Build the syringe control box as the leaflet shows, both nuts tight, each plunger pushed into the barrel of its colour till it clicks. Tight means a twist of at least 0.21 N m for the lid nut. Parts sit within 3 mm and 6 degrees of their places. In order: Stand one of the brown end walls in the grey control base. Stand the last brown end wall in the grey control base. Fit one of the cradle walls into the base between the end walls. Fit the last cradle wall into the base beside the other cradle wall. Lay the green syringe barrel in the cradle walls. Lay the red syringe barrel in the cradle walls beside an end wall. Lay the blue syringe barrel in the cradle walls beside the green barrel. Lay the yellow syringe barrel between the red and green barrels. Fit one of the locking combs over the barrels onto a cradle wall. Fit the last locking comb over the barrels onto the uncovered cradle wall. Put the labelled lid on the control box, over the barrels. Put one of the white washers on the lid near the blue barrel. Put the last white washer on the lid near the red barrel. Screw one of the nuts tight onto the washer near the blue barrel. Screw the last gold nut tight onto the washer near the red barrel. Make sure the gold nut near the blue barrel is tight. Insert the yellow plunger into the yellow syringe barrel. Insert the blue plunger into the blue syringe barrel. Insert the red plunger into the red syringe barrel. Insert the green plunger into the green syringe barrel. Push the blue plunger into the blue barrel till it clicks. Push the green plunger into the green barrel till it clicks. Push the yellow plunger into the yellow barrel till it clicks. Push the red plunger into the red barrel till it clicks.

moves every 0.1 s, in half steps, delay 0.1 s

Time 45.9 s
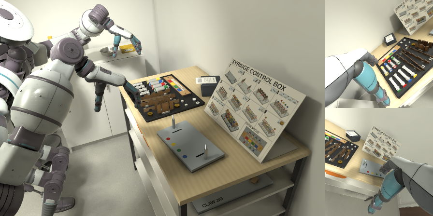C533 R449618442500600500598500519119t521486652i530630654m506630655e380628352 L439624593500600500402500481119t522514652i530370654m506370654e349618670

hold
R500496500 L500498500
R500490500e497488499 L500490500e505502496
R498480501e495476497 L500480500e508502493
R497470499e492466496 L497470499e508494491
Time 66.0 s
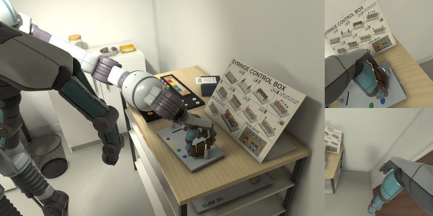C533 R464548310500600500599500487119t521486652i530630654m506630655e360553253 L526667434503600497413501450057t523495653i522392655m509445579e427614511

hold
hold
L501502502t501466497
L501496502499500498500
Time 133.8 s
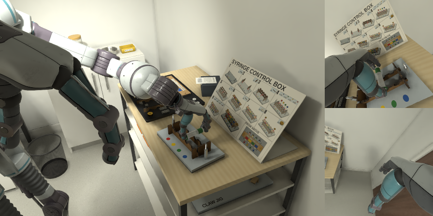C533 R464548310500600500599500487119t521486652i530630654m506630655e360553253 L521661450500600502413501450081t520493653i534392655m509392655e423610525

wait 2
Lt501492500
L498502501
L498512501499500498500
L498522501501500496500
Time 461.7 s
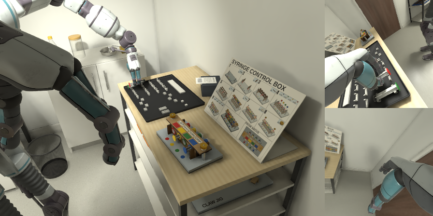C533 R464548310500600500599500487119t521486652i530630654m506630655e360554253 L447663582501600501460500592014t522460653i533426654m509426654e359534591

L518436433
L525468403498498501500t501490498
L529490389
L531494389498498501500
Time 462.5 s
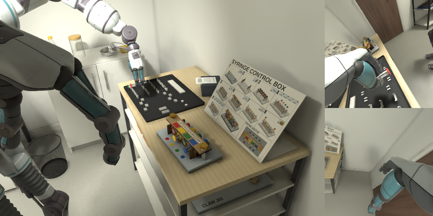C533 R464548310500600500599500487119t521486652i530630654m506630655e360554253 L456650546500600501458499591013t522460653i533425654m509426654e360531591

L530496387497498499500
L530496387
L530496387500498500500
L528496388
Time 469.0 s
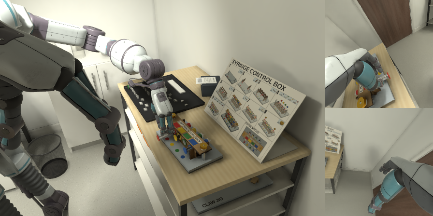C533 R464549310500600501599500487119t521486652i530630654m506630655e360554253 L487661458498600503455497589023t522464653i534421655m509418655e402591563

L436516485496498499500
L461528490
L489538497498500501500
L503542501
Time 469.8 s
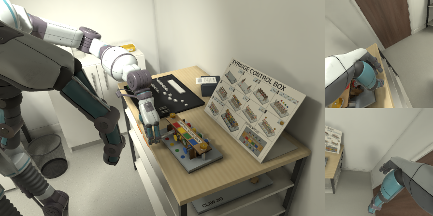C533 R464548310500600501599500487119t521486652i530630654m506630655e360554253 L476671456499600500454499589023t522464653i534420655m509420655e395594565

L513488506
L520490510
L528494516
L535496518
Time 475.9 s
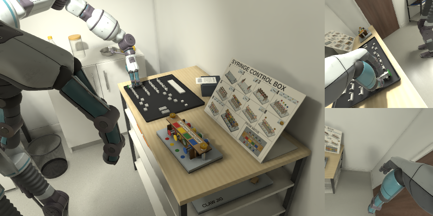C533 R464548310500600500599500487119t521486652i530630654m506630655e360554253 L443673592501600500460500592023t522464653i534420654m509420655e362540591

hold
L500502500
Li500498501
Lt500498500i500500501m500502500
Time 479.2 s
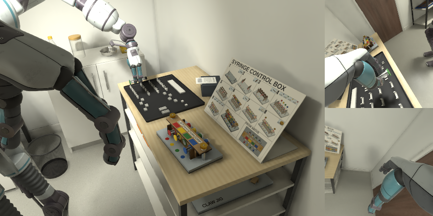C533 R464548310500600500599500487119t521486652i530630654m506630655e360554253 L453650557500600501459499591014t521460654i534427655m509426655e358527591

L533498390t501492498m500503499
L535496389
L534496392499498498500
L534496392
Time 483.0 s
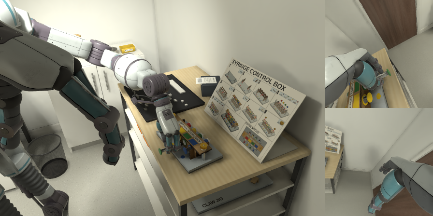C533 R464548310500600500599500487119t521486652i530630654m506630655e360553253 L495667436499600501452498588014t521460654i534427655m509426655e412605545

L512500504
L510500505
L511500507
L516500510
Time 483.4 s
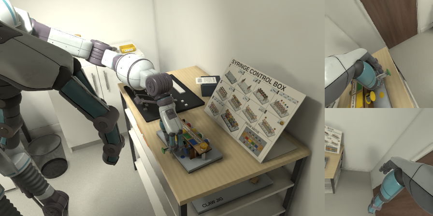C533 R464548310500600500599500487119t521486652i530630654m506630655e360553253 L498668437499600502452498588014t521460654i534427655m509426655e413604544

L518500511
L520498510
L518500509t502492498e510492499
L512500504
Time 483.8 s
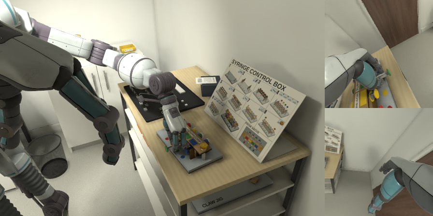C533 R464548310500600500599500487119t521486652i530630654m506630655e360553253 L501668439499600502452498588014t521460654i534427655m509426655e414604543

hold
Lt502490498i498505499m499504498
Lt502489497i498506498m499505498
hold
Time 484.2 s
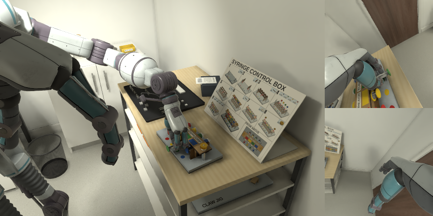C533 R463548310500600501599500487119t521486652i530630654m506630655e360553253 L502667439499600502452498588014t522461654i534427655m510426654e415603543

Lt502492498i499505499m499503499
Lt501497500i500501500m500501500
Lt500501500i500499500m500499500
hold
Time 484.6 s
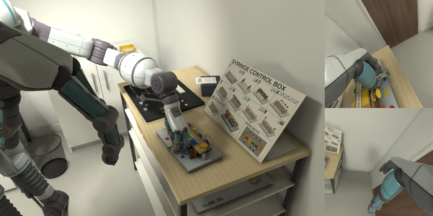C533 R464548310500600501599500487119t521486652i530630654m506630655e360553253 L502667439499600502453498588014t522461654i534426655m510426655e415603543

Lt500501500i500499500m500498500
Li500499500
Lt500503500i500497500m500496500
Lt500503500i500494500m499494500
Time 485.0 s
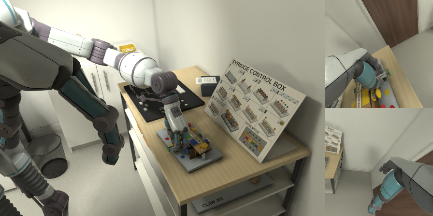C533 R464548310500600501599500487119t521486652i530630654m506630655e360553253 L503667440499600502452498588017t522463654i534425655m510425654e415603544

Lt500502499m499493500
Lt500499500i500497500m499493501
Lt500499499m499493501
Lt500499500
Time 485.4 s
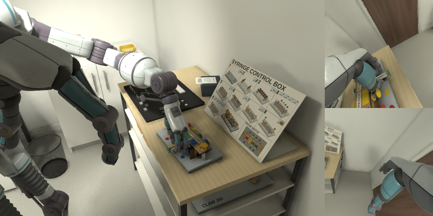C533 R463548310500600501599500487119t521486652i530630654m506630655e360554253 L502667440499600502452498588024t522465654i534420655m510422653e415603544

Li500501500m498494502
hold
hold
hold
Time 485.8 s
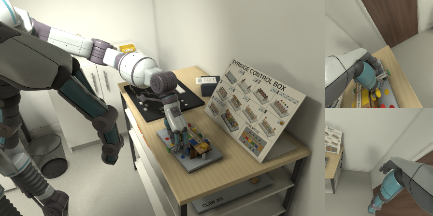C533 R463548310500600501599500487119t521486652i530630654m506630655e360553253 L502667440500600502453498588024t522464653i534420655m509420654e415603544

hold
Lm500496502
L505494503
L505480503
L494470500m500498501
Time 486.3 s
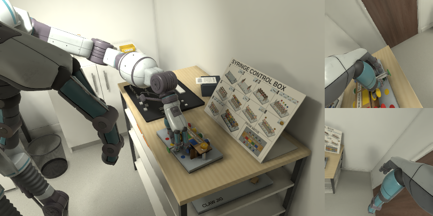C533 R464548310500600501599500487119t521486652i530630654m506630655e360554253 L502666440500600502453498588025t522464653i534421655m509418656e415603544

L473470494
L446480488498500501500m500503499
L427490484m500504499
L428506486498500501500m500503499
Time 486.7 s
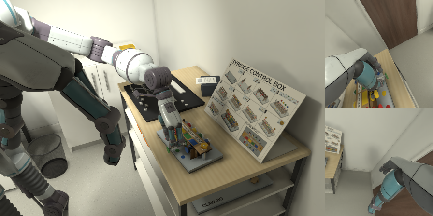C533 R464549310500600501599500487119t521486652i530630654m506630655e360554253 L495661438500600501452499588024t522464654i534421655m509418656e413601547

L444524489
L467538494498500501500
L489544497
L503540501
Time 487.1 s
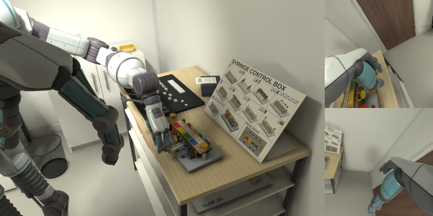C533 R464548310500600501599500487119t521486652i530630654m506630655e360554253 L485667436500600500452500588023t522464654i534421655m509420655e407603550

L510526505
L513508508
L513494506
L516488510500500500500
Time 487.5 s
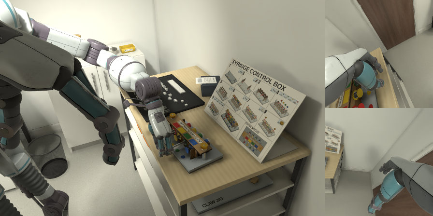C533 R464548310500600500599500487119t521486652i530630654m506630655e360554253 L487671437500600500452500588023t522464654i534421655m509420655e407605549

L521490512
L530492515
L540496520
L541498522
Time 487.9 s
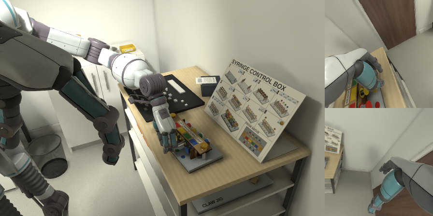C533 R464548310500600500599500487119t521486652i530630654m506630655e360554253 L492669440499600500452500588023t522464654i534421655m509420655e408604549

L536498520
L525498513
L513498506
hold
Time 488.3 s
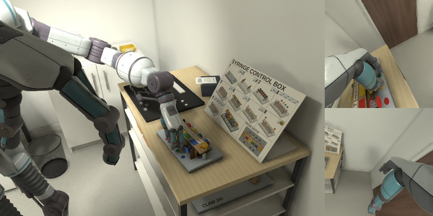C533 R464548310500600500599500487119t521486652i530630654m506630655e360553253 L499669444499600500452500588023t522464654i534421655m509420655e410603548

hold
hold
L488496496t500501500i500499500
L479488492500502500500t500504500i500495500m500496500
L480462492t500507500i500492500m500492500e502482514
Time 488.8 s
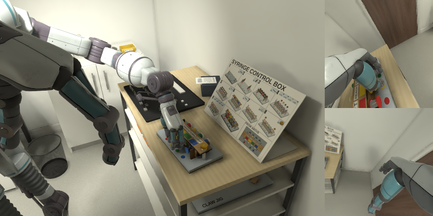C533 R464548310500600501599500487119t521486652i530630654m506630655e360554253 L498668443499600500452500588024t522464654i534421655m509420655e410602548

L489434493500500500500t500510500i500490500m500490500e507472515
L499418496500492500500t500511500i500489500m500489500e509470514
L505420496501482502500t500512500i500489500m500489500
L513450496501472502500t500512500i500489500m500489500
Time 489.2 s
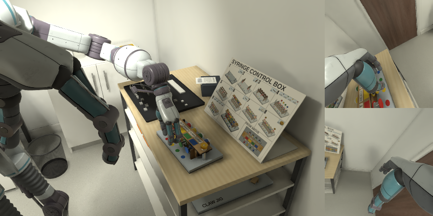C533 R464548310500600501599500487119t521486652i530630654m506630655e360553253 L495656442500600500451500587044t521474654i534410655m509409655e411598551

L520478496500466500500t500512500i500489500m500489500
L522498497500462500500t500511500i500489500m500489500
L524500496500462500500t500511499i500489499m500489499
L523500494500462500500t500511499i500489499m500489499
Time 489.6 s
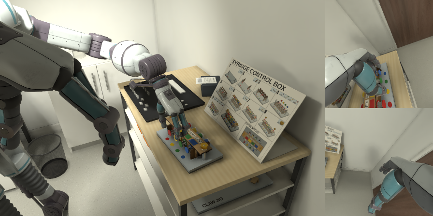C533 R464549310500600501599500487119t521486652i530630654m506630655e360554253 L499650441499600500432499573073t521489654i534395655m509395655e412598550

L524502496499462498500t500512500i500489500m500489500
L524502496499462498500t500512500i500490500m500489500
L524502496502462499500t500510500i500491500m500489500
L524500496502462499500t500510499m500489500
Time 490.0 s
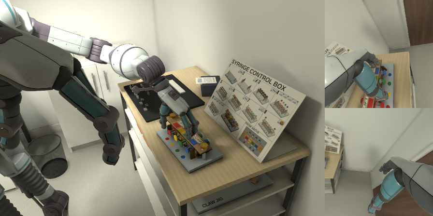C533 R464548310500600500599500487119t521486652i530630654m506630655e360554253 L504650440499600499414500552102t521503653i534381655m509381655e412603546

L522502495502462499500t500507499i500496500m500492500
L522502497501462497500i500497500
L524502496501462497500i500496500
L524502496502462499500i500496499e517518461
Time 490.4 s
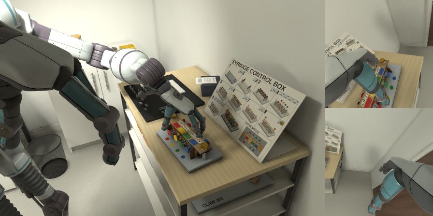C533 R464548310500600500599500487119t521486652i530630654m506630655e360554253 L509650440499600499403500526119t521513652i534374655m509370655e414608539

L524502496502462499500e520516460
L524502496502462499500e519516456
L522504495502462499500e518520452
L523500494502462499500e520516451
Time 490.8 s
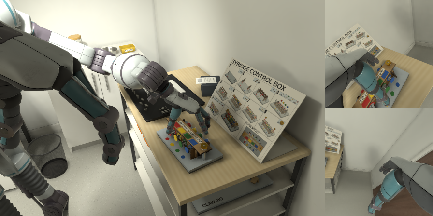C533 R464549310500600500599500487119t521486652i530630654m506630655e360554253 L514650439500600499400500498119t521513652i534371654m509370655e418612531

L522504495502462499500
L524502496502464499500
L522500497502466499500
L518502496503470501500
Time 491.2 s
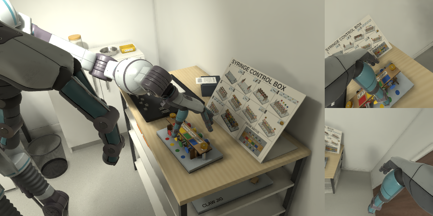C533 R464548310500600500599500487119t521486652i530630654m506630655e360554253 L519650438500600499404500471119t521513652i534371654m509370655e422615521

L511502496503478501500
L508502499502486499500
L506500500502492499500
L504502499500496500500
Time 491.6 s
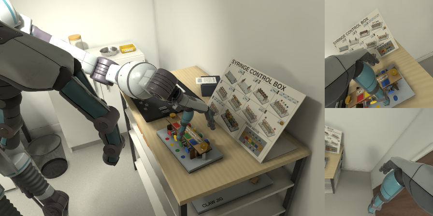C533 R464548310500600500599500487119t521486652i530630654m506630655e360554253 L522650438500600499411500455119t521513652i534371654m509370655e424616514

L502500499500498500500
hold
hold
hold
hold
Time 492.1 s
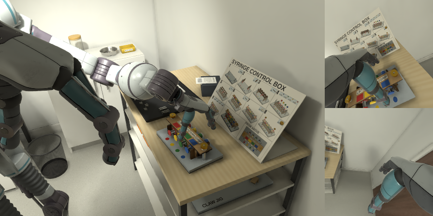C533 R464548310500600501599500487119t521486652i530630654m506630655e360554253 L522650438500600500412500453119t521513652i534371654m509370655e425616513

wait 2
L500514500
L503532501
L503552501503498501500e492510496
L503560501e492510496
L501556502
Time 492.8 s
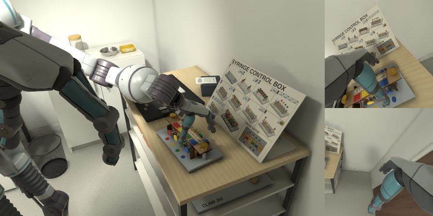C533 R464548310500600500599500487119t521486652i530630654m506630655e360554253 L522656438500600500412500453119t521513652i534371654m509370655e424618512

L501546502502500499500
L501532502
L501524502
L498516501
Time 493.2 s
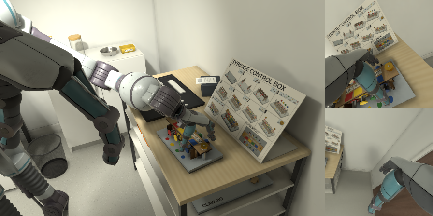C533 R464548310500600500599500487119t521486652i530630654m506630655e360553253 L523666438500600502412500452119t521513652i534371654m509370655e422620511

hold
hold
L500500500
Lt500494502i500502501m500502500
Lt500491502i500506501m500505500
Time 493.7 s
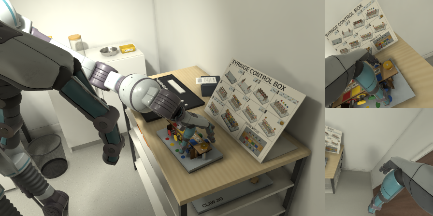C533 R464548310500600501599500487119t521486652i530630654m506630655e360554253 L522668438500600502412501452119t521513652i534371654m509370655e421621511

Lt500488501i500509500m500508500
Lt500489500i500510500m500510500
Lt500499500i500501500m500511500
Lt500499500i500502500m500501500
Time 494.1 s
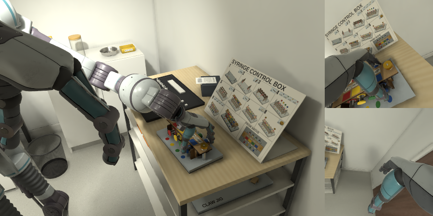C533 R464548310500600501599500487119t521486652i530630654m506630655e360554253 L522668439500600502412501452104t521503653i534379654m509378655e421621511

Lt500487502i499506501m500503500
L500500500t501473502i499512501m500507500
Lt501465501i499517502m500514500
hold
